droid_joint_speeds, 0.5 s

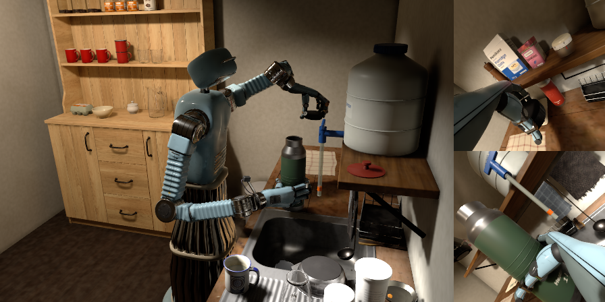R joints -11 15 3 121 95 -44 18, 421 -82 145, -6 100 2, 100 6 4, 92, tips 16 34 129, 24 143 128, 6 142 128, -12 143 122, -27 149 106. L joints 101 67 -58 131 73 -116 105, 466 157 354, 0 0 -100, -88 -47 0, 73, tips 16 -45 129, 25 -134 128, 7 -135 127, -11 -129 122, -28 -131 106. Torso joints 387. Camera 615 -1447 795, -30 89 -35, 95 30 -3

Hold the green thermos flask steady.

[0.54, -0.11, -0.30, -0.50, -0.05, -0.12, -0.08, 0.29, 0.000, 0.000, 0.000, 0.000, 0.000, 0.000, 0.000, 0.000, 0.000, 0.000, 0.000, 0.000, 0.000, 0.000, 0.000, 0.14, -0.11, -0.15, -0.03, 0.02, 0.01, 0.12, 0.47, 0.000, 0.000, 0.000, 0.000, 0.000, 0.000, 0.000, 0.000, 0.000, 0.000, 0.000, 0.000, 0.000, 0.000, 0.000, 0.000]
